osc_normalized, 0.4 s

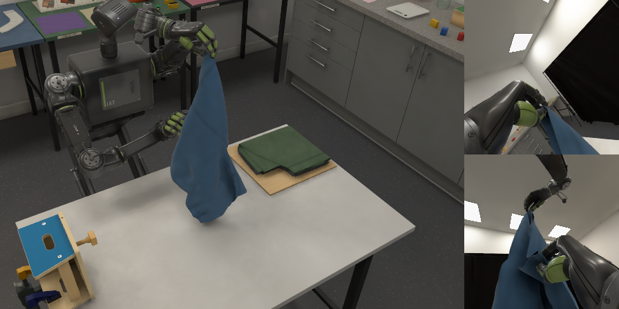R 507 83 315, 98 19 10, -2 -39 92, 0, tips 16 46 121, 20 61 125, 4 59 125, -12 54 122, -28 56 109. L 590 95 627, 61 43 -67, -56 -37 -74, 0, tips 16 -48 121, 23 -59 126, 4 -54 124, -12 -52 122, -27 -53 109. Base. Camera 1728 -628 1315, -64 46 -62, 56 83 5

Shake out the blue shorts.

[-0.145, -0.235, 0.149, -0.112, 0.105, 0.126, 1.00, 0.000, 0.000, 0.000, 0.000, 0.000, 0.000, 0.000, 0.000, 0.000, 0.000, 0.000, 0.000, 0.000, 0.000, 0.000, -0.009, 0.074, 0.024, -0.008, 0.021, -0.229, 1.00, 0.000, 0.000, 0.000, 0.000, 0.000, 0.000, 0.000, 0.000, 0.000, 0.000, 0.000, 0.000, 0.000, 0.000, 0.000, 0.000, 0.000, 0.000]
